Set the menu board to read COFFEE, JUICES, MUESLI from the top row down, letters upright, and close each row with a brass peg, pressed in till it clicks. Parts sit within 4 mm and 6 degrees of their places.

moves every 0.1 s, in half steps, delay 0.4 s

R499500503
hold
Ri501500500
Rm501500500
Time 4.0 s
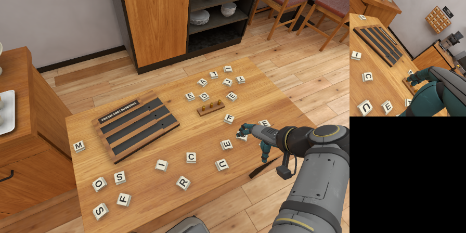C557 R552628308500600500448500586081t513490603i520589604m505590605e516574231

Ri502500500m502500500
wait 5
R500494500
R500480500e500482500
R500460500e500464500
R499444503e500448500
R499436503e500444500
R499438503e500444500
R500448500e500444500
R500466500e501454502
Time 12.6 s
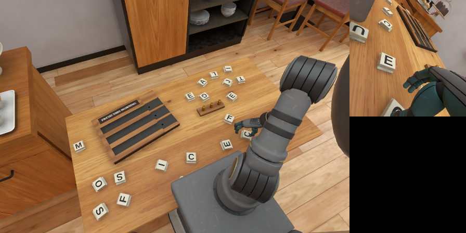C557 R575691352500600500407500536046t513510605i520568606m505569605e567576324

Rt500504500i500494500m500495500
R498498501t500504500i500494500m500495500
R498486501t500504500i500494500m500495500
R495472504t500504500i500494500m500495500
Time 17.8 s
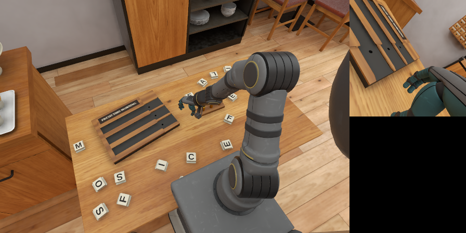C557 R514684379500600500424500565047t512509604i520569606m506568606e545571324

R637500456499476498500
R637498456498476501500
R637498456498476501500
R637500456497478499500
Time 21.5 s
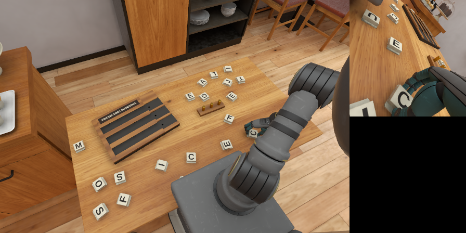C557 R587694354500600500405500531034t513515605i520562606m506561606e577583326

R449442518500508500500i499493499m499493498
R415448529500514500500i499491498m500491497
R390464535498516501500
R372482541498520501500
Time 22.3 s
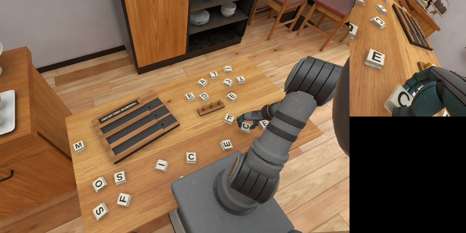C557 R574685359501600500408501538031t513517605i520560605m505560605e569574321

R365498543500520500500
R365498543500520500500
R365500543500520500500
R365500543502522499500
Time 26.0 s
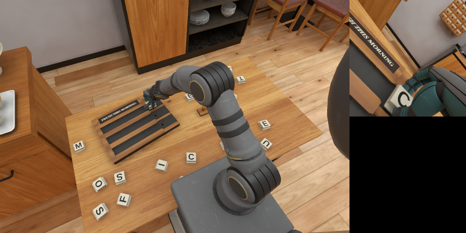C557 R467688394500600500444500583031t513517605i520560605m506560605e517585329

Rt500497500i500502500m500502500
Rt500494500i500505500m500505500
Rt501494500i500506500
Rt501493500i500507500
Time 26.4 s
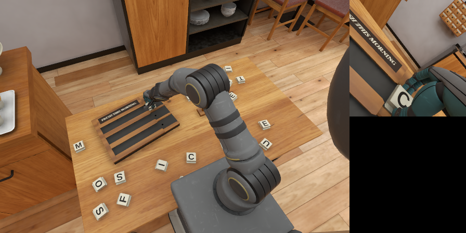C557 R466690394499600500444499583034t512516605i520562606m506562605e515586329

Ri500507500m500504500
Rt501493500i500507500
R502498499t501491500i500504500m500506500
R501488497t501489499m499507500
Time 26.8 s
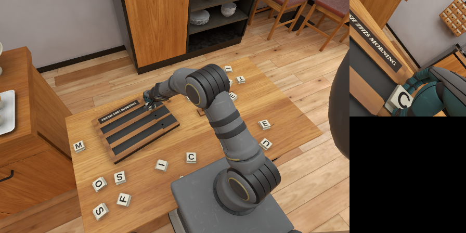C557 R466690394499600500444499583036t512515604i520563605m506565605e515587329

R499476492t501488499i500501500
R489472472t500494500m500501500
R477478447t500502500i500499500
R460488414500498500500
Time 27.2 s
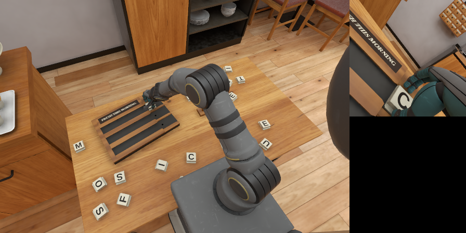C557 R466690394499600500444499583045t513513604i520571605m506569605e515587329

R449494392500496500500t500504500m500499500
R442496378
R441496374499496498500
R440498372499496498500
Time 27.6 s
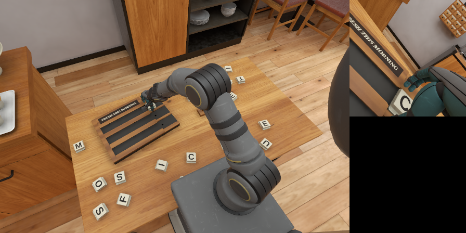C557 R464686389499600500444499583055t513505604i520571605m505572605e515583326

R440498372
R440500370500496500500
R440500370500496500500
R440500370500496500500
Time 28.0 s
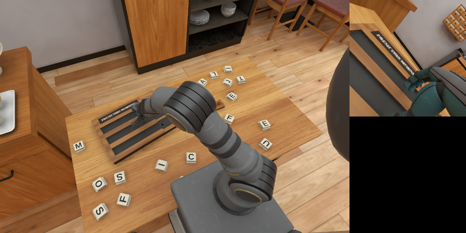C557 R455686369499600500442499581051t513507604i520571605m505571605e504580309

R440500372500496500500
R440498372500496500500e500506427
R440498372500496500500e503504438
R440498372500494500500
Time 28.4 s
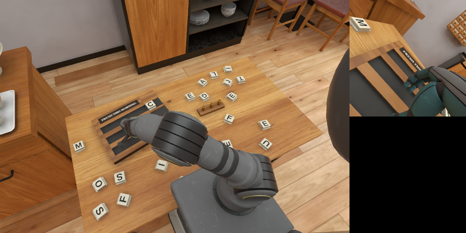C557 R445686348499600500440500580051t513507604i520571605m505571605e498580291

R440498372
R440500372
R445500379498496501500
R454502401
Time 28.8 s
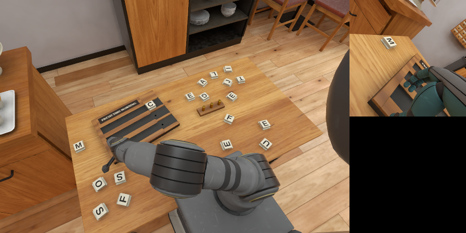C557 R435686327500600500438500579051t513507604i520571605m505571605e497581278

R467502429
R481502462500498500500
R493500483
hold
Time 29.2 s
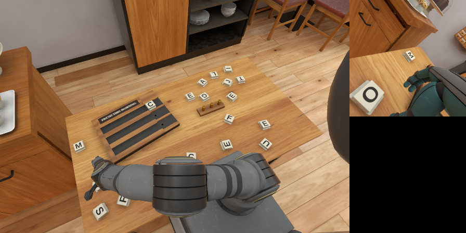C557 R426686307500600500437500577051t513507604i520571605m505571605e497583271

hold
hold
R494516500
R487534498500502500500
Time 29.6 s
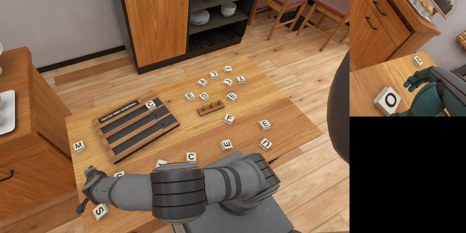C557 R422686300500600500436500577051t513507604i520571605m505571605e497584269

R487544498
R494542500t500504500i500497500m500497500
R499532503t500506500i500495500m500495500
R501522502i500495500e491520490
R501514502t500505500i500495500m500495500e494514494
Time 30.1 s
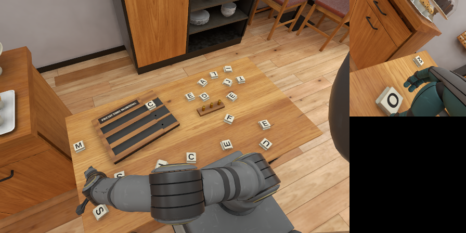C557 R422688300500600500436500577051t513507604i520571605m505571605e495586269

Rt500504500i500495500m500495500e498508494
Rt500504500i500495500m500495500
R503496501t500499500i501500500m500495500
R503486501t500504500i500499500m500499500
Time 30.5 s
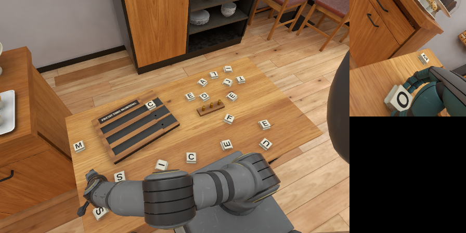C557 R421694299500600500437500577043t513512604i520567605m505567605e493591268

R503472503500502500500t500511499i500496499m500497499
R511454520500510500500t501518497i499492499m500495498
R523442539500518500500m500493498
R538448568497530499500t501517497i499491499m500491498
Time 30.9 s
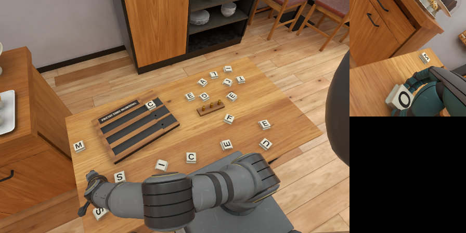C557 R420695299500600500437500577038t513513604i520563605m505563605e492592267

R551462589499540498500i499490498
R558480601499546498500
R561492606500548500500
R564498608500550500500
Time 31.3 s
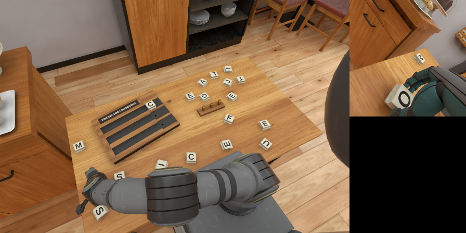C557 R422689301500600500440500580035t513515604i520563605m505563605e495587269

R564498608500550500500e496496545
R562498608500550500500
R561498606500550500500
R561498606500550500500e496502558
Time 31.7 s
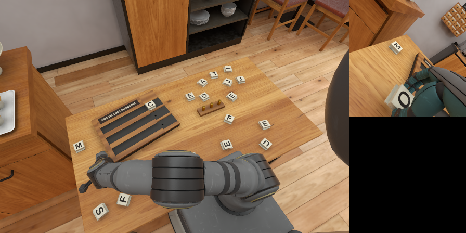C557 R430685316500600500460500592035t513515605i520562605m506562605e496583275

R563500606500550500500
R563500606500548500500
R562500608502548499500e500510565
R561498606502548499500e502512573
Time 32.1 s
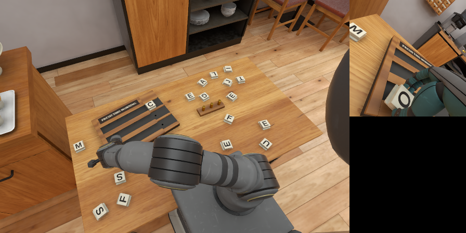C557 R440685333500600499487501599035t513515605i520562605m506562605e496582282

R562498608502550499500e505516576
R563498606500550500500e509518579
R563500606500550500500e510524579
R563500606500550500500e513528580
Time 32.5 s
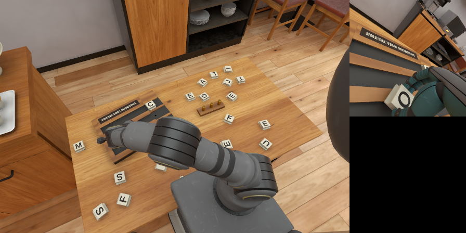C557 R450685350499600500514501599035t513515605i520562605m506562605e495583292

R562500608500550500500e515532579
R561498606500548500500e518538582
R561498606500548500500t502518497i499492499e522544583
R563500606500548500500e529552585
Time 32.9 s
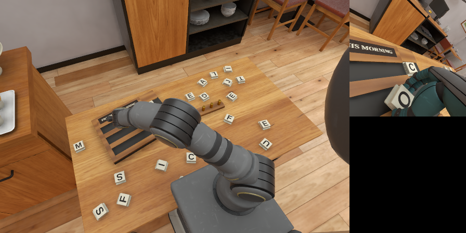C557 R459685368500600500541500591035t513515605i520562605m506562605e496586304

R563500604501548502500e533558584
R553502588501540502500e531556572
R540504565501530502500
R525506538500518500500
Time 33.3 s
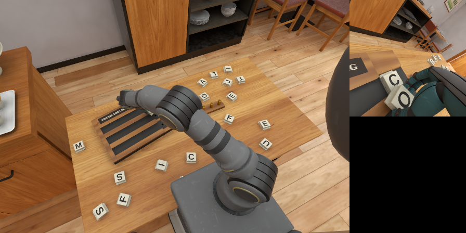C557 R469685385500600500564500577035t513515605i520562605m506562605e499592318

R512504517
hold
hold
hold
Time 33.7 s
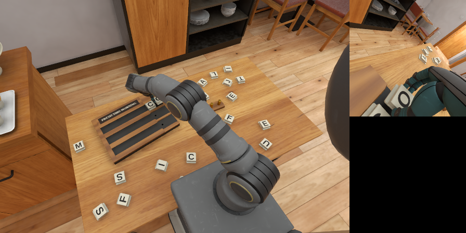C557 R478685400500600500581500559035t513515605i520563606m506563605e504601330

hold
hold
R500498500
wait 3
R502510499503500501500
R501520497
R501526497503498503500
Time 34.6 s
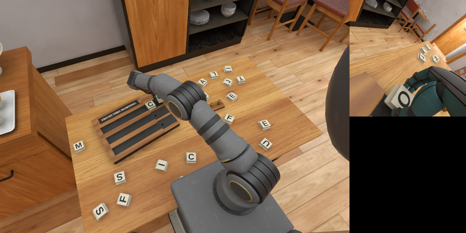C557 R479685402500600500583500556035t513515605i520563606m506563605e504603331

R502524499
R499516498
R494510496500500500500
R476504485
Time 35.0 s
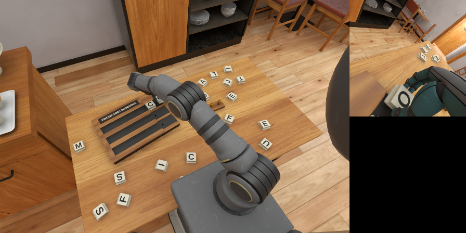C557 R479687402499600501583500556035t513515605i520563606m506563605e504604331

R460502473
R444500463
R443500459t501513497i500493498m499494498
R452500467t500504500i500498500m500498500
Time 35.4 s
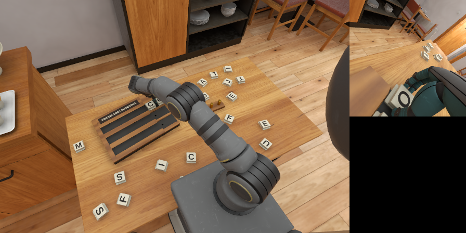C557 R478690401499600501582500557035t513515605i520563606m506563605e504605331

R467500477t500499500i500501500m500501500
R483500487t500499500i500501500
R492500494t500498500i500502500m500502500
Rt500498500i500502500m500502500
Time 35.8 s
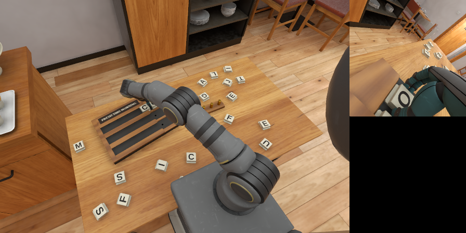C557 R470690395499600501583500556035t513515605i520563605m505563605e501607329

Rt500494500i500506500m500506500
Rt500495500i499504500
Rt500497500m500503500
hold
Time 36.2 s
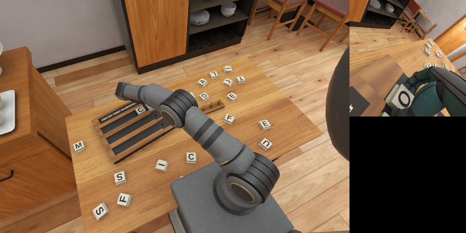C557 R467690393499600501583500556040t513513605i521565606m506565606e499608328

R503496501t499502500m500499500
R503486501t500506499i500498499m500497499
R506472500t500501500i500499500m500499500
R524454496500498500500
R549444490500494500500
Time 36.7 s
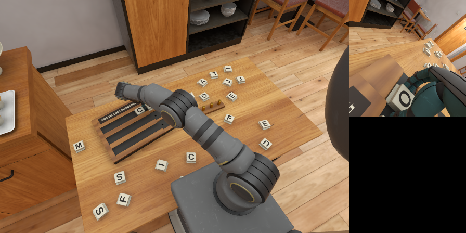C557 R466691393499600501583500556048t513509605i520569606m506570606e499608328

R583454484500490500500e539396477
R611472479498486501500e548394472
R629490476497484499500
R634496474497484499500
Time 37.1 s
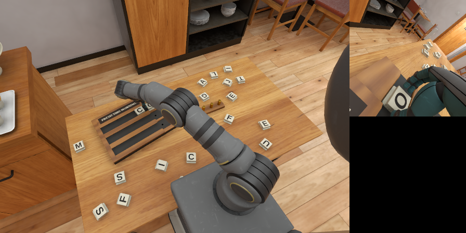C557 R467687393499600501582500557045t513511605i520568605m506568605e500605328

R636500473499484498500
R636500473499484498500
R634500474497484499500
R634500472497482499500
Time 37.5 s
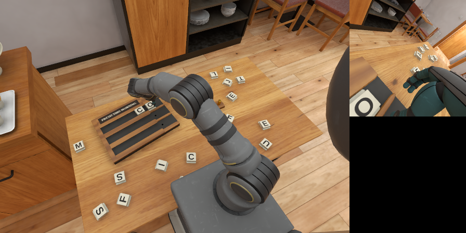C557 R482681390498600501578500562046t513510605i520568606m506569606e507589324

R634500474497484499500
R634500474500482500500
R634500474500484500500
R633500474500484500500e533476477
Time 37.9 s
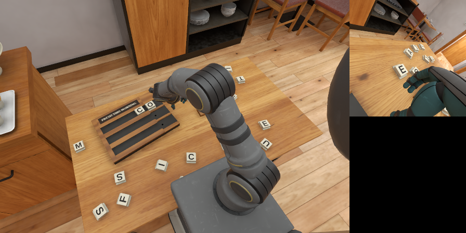C557 R504681386499600501572500570046t513510605i520568606m506569606e516577320

R633500474499484498500e528482483
R633500474499484498500e530484490
R632508472497484499500e551488507
R627518472497484499500
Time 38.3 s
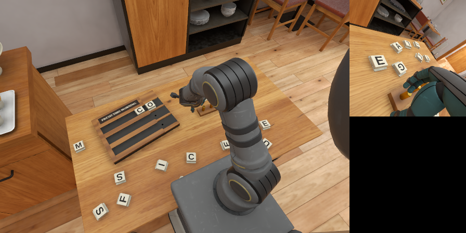C557 R526681382499600501565500576046t513510605i520568606m506569606e524571316

R606526477497486499500
R581526483500488500500
R548518491500492500500
hold
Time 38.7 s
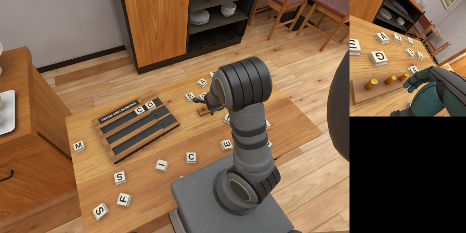C557 R547681378500600501558499582046t513510605i520568606m506569606e529568314

R506504500
hold
hold
hold
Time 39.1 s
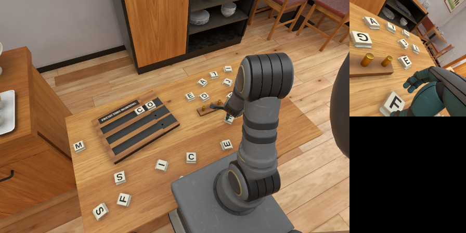C557 R562685375500600500552500585046t513510605i520568606m506569606e540568318

R503516503500498500500
R504532505
R504542505
R501542504500498500500t500502500i500497500m500497500
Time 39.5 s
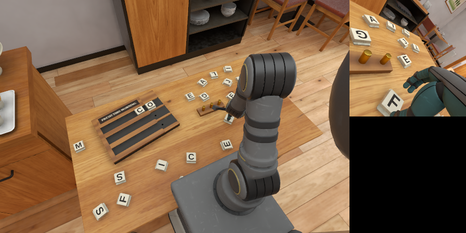C557 R563686375500600500551500586046t513510605i520568606m506569606e541568319

R501532502t500504500i500495500m500495500
R500524500m500495500
Rt500504500i500495500m500494500
Rt500504500i500494500m500494500
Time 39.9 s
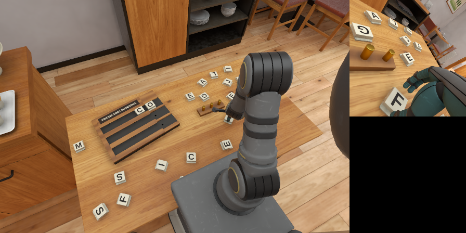C557 R563691375500600500551500586046t513510605i520568606m506569606e542571323

Rt500505500i500494500m500494500
R500500500t499500500i500494500m500497500
R500488500t500505499i500498499m500498499
R501474502t500512497i500496498m500496498
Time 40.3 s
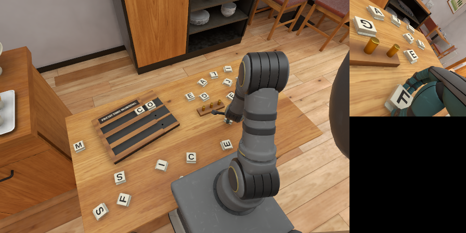C557 R564694375500600500550500587036t513514605i520563606m506563606e543574327

R501454502t502519496i499494498m500494498
R497440503i499492498m499493497
R477434507500492500500i499491498m499491497
R450436514500482500500
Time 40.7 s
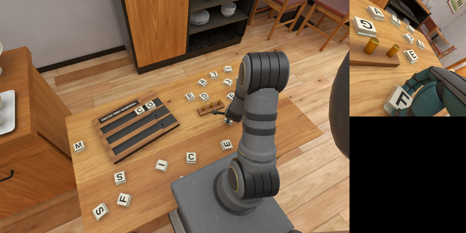C557 R564694375500600500550500587033t513514605i520559606m506560605e543574327

R416454525500470500500t501517496
R388476532500460500500m500492498
R373492536500452500500
R365498539500450500500
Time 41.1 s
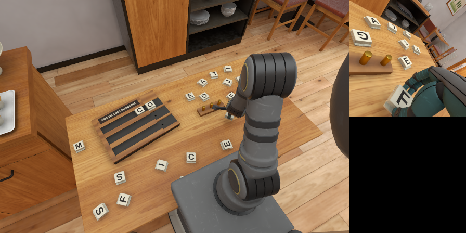C557 R562684376500600500548500588031t513516604i520560605m505560605e542568319

R364498539498450501500
R364498539499450503500
R364498539501450502500
R363498538501450502500
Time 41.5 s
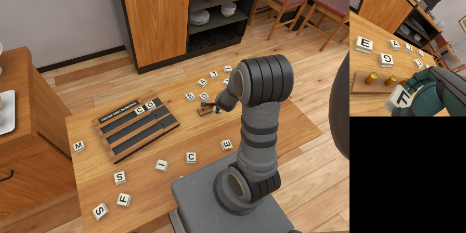C557 R545680381500600500528500596031t513516604i520560605m505560605e537566314

R363498538501450502500
R364498539501450502500
R364500539501450502500
R364500539500450500500
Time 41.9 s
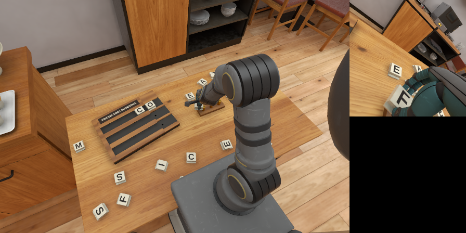C557 R523680387500600500501500600031t513516604i520560605m505560605e532568316

R364510539500450500500
R369518538501450502500
R390526531501458502500
R419526524501470502500
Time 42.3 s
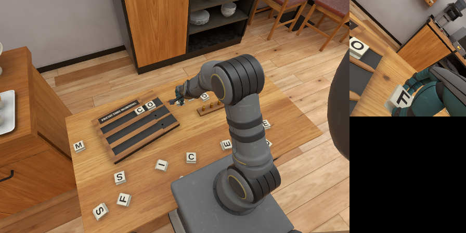C557 R501680393500600500473500596031t513516604i520560605m505560605e528572321

R452518515501482502500
hold
R495502504
hold
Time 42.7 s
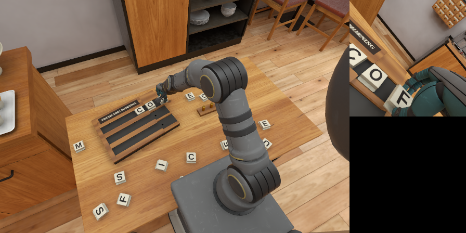C557 R480683399501600499449501586031t513516604i520560605m505560605e524580328

hold
R503510501503500501500
R503520501
R503528501
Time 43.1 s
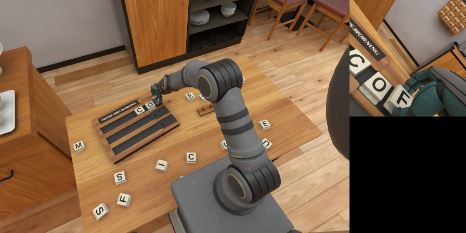C557 R476685400500600500444500583031t513516604i520560605m505560605e523584331

R501524502502500499500
R497518499
R492510496
R481504487
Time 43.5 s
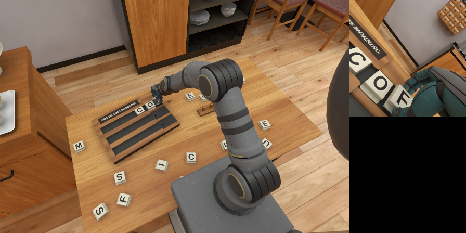C557 R476687400500600501444499583031t513516604i520560605m505560605e523585332

R468502479
R457500470
R454500467t501513498i499493499m500494498
R460500473t500504500i500498500m500498500
